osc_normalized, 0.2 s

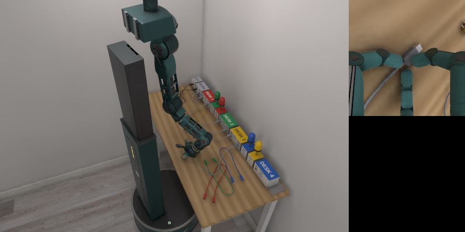R 150 -84 9, 13 61 -78, 92 21 32, 17, tips 0 -16 136, 15 9 137, -15 9 136. Base. Camera -446 -1002 1287, 36 65 -67, 86 -52 -4

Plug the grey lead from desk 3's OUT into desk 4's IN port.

[0.000, 0.000, 0.000, 0.000, 0.000, 0.000, 0.86, 0.000, 0.017, 0.002, -0.017, -0.016, 0.001, 0.020, -0.008, 0.000, 0.000, 0.000, 0.000]
